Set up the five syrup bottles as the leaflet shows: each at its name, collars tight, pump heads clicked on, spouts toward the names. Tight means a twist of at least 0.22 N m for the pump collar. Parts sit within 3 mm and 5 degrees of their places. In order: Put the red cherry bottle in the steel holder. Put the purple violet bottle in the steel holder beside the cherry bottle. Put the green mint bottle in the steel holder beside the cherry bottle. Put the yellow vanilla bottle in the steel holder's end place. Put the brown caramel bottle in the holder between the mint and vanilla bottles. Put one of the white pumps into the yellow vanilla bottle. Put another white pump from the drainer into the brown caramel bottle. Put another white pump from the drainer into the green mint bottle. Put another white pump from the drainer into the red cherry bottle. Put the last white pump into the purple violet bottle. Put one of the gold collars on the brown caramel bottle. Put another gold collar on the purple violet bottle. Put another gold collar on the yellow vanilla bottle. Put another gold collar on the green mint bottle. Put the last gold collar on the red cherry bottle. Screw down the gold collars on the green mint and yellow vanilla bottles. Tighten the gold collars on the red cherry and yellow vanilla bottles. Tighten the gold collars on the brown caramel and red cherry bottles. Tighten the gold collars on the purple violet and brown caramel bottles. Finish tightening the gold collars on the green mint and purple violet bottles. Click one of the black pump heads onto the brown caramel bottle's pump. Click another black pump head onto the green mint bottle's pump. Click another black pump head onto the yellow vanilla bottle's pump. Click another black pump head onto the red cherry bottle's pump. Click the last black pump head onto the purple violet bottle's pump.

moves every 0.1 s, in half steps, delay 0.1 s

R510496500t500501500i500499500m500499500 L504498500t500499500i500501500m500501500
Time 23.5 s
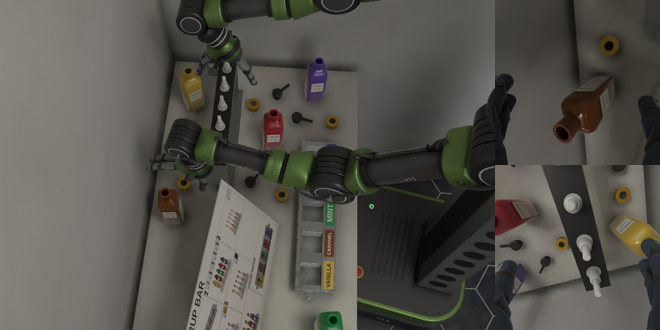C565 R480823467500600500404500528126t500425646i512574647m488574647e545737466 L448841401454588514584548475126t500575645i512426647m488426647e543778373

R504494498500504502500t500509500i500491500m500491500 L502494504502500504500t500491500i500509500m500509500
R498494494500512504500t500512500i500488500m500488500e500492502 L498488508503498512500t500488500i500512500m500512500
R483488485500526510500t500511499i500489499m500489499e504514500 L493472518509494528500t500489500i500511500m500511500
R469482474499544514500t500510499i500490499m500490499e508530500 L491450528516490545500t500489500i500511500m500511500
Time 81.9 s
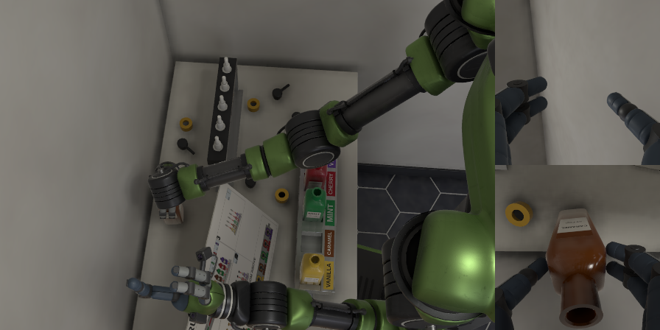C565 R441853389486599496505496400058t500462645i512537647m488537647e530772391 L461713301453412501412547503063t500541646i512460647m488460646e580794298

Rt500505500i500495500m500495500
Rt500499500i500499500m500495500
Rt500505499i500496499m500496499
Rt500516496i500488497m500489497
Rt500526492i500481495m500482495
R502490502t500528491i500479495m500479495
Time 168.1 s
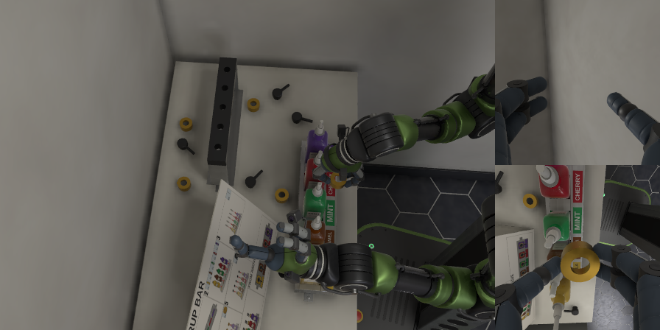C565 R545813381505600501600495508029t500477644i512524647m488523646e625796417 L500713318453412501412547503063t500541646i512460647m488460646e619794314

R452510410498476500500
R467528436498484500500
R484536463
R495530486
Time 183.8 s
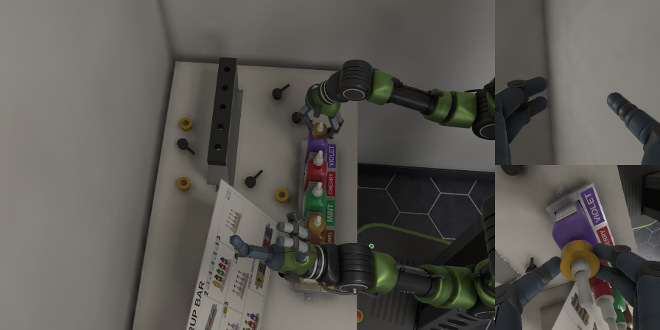C565 R542837432500599484590493457029t500477644i512524647m488522646e641796419 L501713318453412501412547503063t500541646i512460647m488460646e619794314

hold
hold
R502502500500530500500
R504502500500558500500
R504502500500582500500
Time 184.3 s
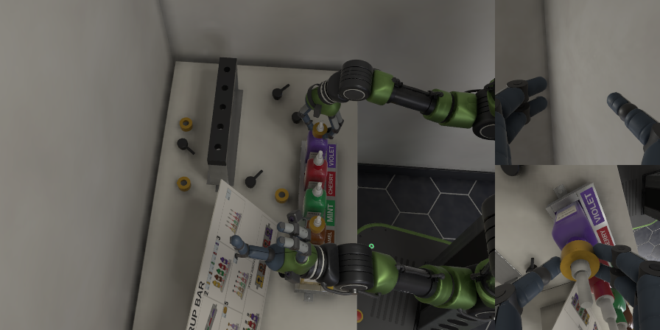C565 R542837432499599484587493451029t500477644i512524647m488522646e642796419 L501713318453412501412547503063t500541646i512460647m488460646e619794314

R504502500500592500500
R504502500500598500500
R506502500500604500500
R506502500500612500500t500518494i500482493
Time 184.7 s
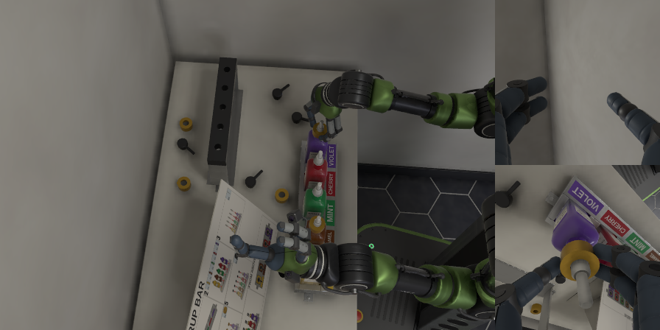C565 R542837432491599486550492414029t500477644i512524646m488522646e640796420 L501713318453412501412547503063t500541646i512460647m488460646e619794314

R506502500500618498500
R506502498500622498500
R506500498500616498500
R504500498502584498500
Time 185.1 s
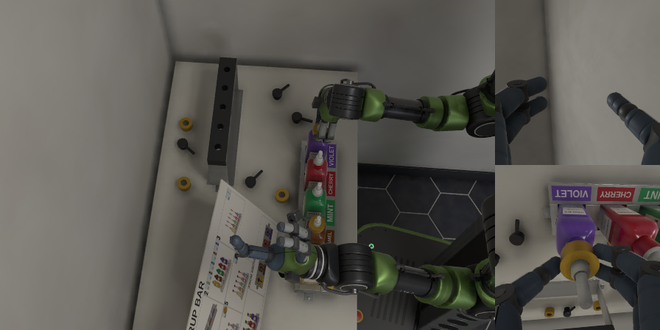C565 R543837432484599494486492401029t500477644i512524646m488522646e632796421 L501713318453412501412547503063t500541646i512460647m488460646e619794314

hold
R502500500500516498500
hold
hold
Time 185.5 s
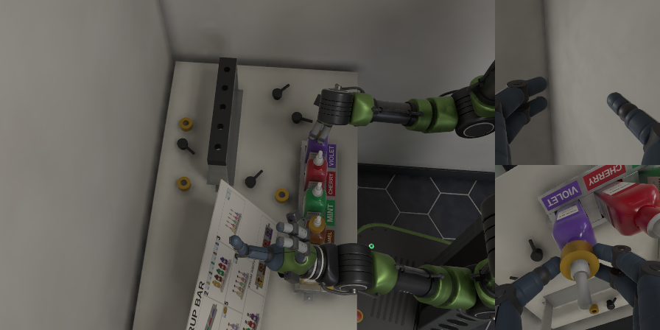C565 R543837432484599500459493409029t500477645i512524646m488522646e629796421 L500713318453412501412547503063t500541646i512460647m488460646e619794314

hold
Rt500510498i500491498m500492498
Rt500499500i500499500m500499500
Rt500499500i500501500m500501500
Rt500498500i500502500m500502500
Rt500497500i500503500m500503500
Rt500494500i500506500m500506500
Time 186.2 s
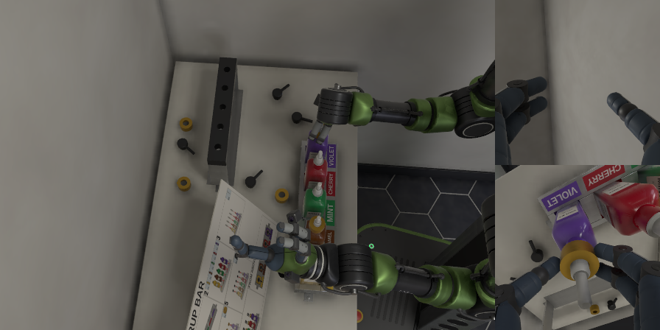C565 R543837432484599499459493409034t500474645i512526646m488525646e629796421 L501713318453412501412547503063t500541646i512460647m488460646e619794314

Rt500494500i500506500m500507500
Ri500503500m500505500
hold
hold
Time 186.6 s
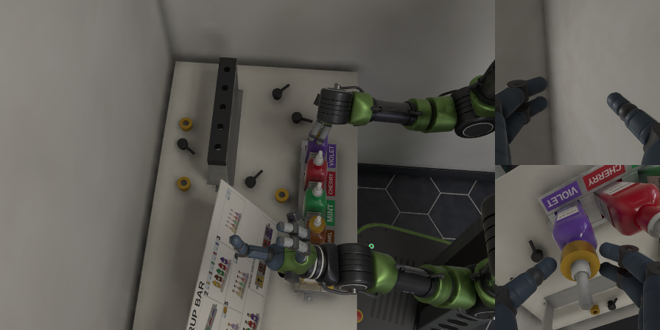C565 R543837432484599499459493409046t500468645i512531646m488531646e629796421 L501713318453412501412547503063t500541646i512460647m488460646e619794314

R502494500500498500500
R502484500500492500500
R502460500500484500500
R502434500500472502500
R504406500503472514500
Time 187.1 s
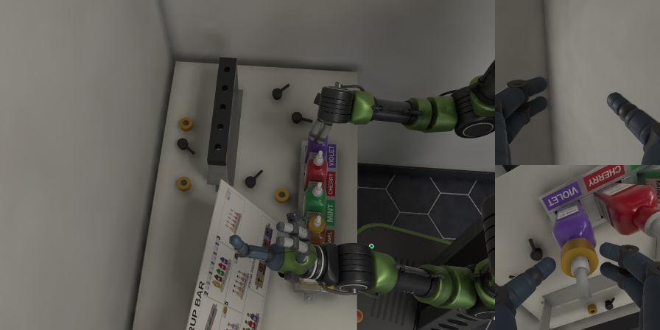C565 R543833432485599498464493407046t500468645i512531646m488531646e629796421 L500713318453412501412547503063t500541646i512460647m488460646e619794314

R504386498508482536500
R504376496509502560500
R504374492505518574500
R498382490496528578500
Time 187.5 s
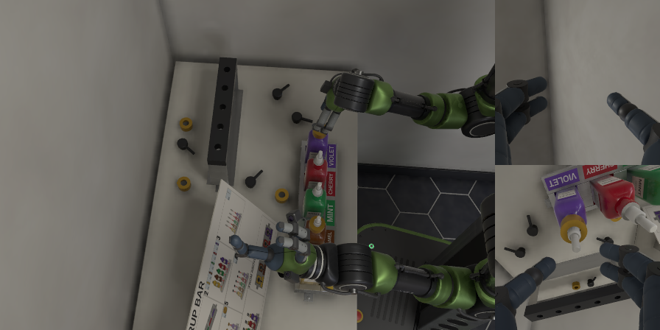C565 R542815432464593501473490404046t500468645i512531646m488531646e638796421 L500713318453412501412547503063t500541646i512460647m488460646e619794314

R491396486487532575500
R477424479475534567500
R465456472464534552500
R455486468448536540500
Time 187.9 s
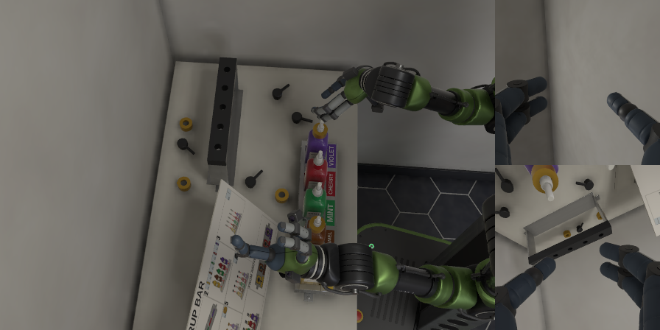C565 R539798429429571504465469412046t500468645i512531646m488531646e647795423 L501713318453412501412547503063t500541646i512460647m488460646e619794314

R448508464434542533500
R444526459425550527500
R444536457421556520500
R446544457423562513500
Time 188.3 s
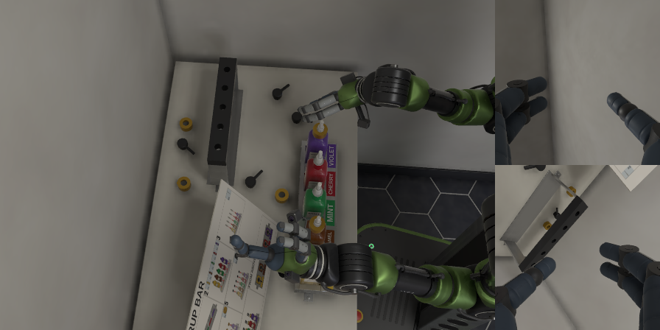C565 R530799423417556500455434441046t500468645i512531646m488531646e643795422 L501713318453412501412547503063t500541646i512460647m488460646e619794314

R446548457426566507500
R448556454430570501500
R454562450432574495500
R464566446437576487500
